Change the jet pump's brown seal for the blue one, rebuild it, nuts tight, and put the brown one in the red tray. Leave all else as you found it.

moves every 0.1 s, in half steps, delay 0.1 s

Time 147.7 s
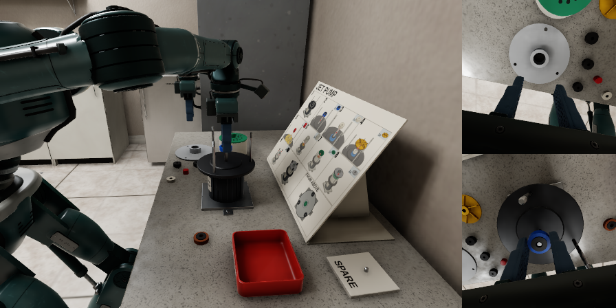C524 R496571411501600501508501400030e466509342 L464572484500600500508500400044e403512527

hold
R499538499
R499558499497498503500
R499562499
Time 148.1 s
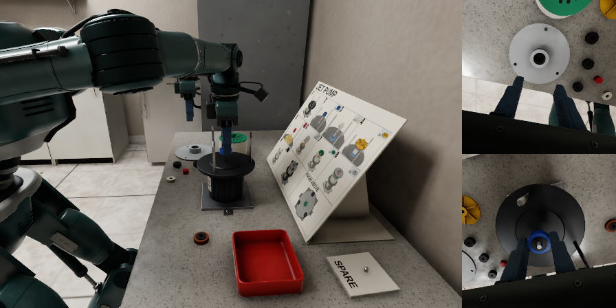C524 R496574411501600501508501400030e467510342 L464572484500600500508500400044e403512527

R501550499
R500534497
hold
hold
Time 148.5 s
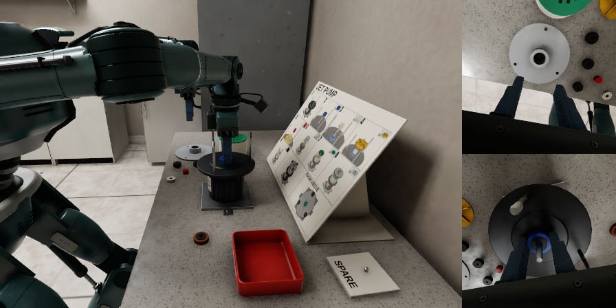C524 R496578411500600501509501400030e467514343 L464572484500600500508500400044e403512527

R500514497 L495502463
R500504497499502501520 L489500426
R499502499 L485500400
R499498499 L483500393e563466468
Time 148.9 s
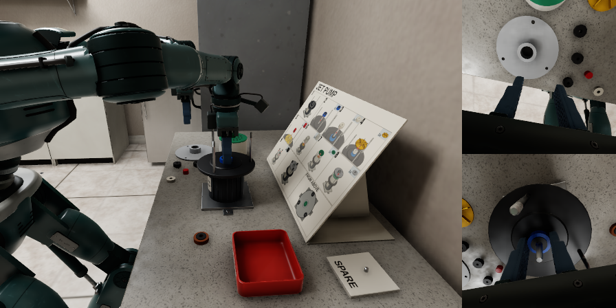C524 R496579411500600500508500400034e467513342 L462572474500600500508500400044e407511526

R500472500e497478503 L480500391
R500446500 L480504391
R500428500 L480514391
R500422497 L481530395
